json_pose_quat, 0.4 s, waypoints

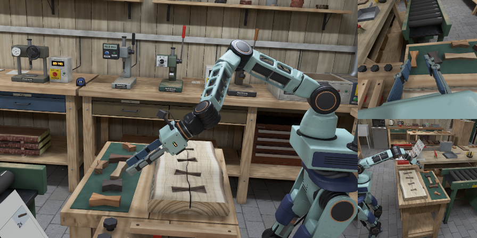R 691 316 1008, 78 10 -62, 19 -98 8, 45. Base. Camera 519 1350 1477, 3 -96 -29, -100 -5 6
{"arm": {"position": [0.691, 0.316, 1.008], "rotation": [0.008, -0.893, -0.103, -0.437], "gripper": 0.045}, "base": [0.000, 0.000, 0.000]}

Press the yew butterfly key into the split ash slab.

{"arm": {"position": [0.721, 0.357, 0.966], "rotation": [0.003, -0.889, 0.003, -0.458], "gripper": 0.042}}
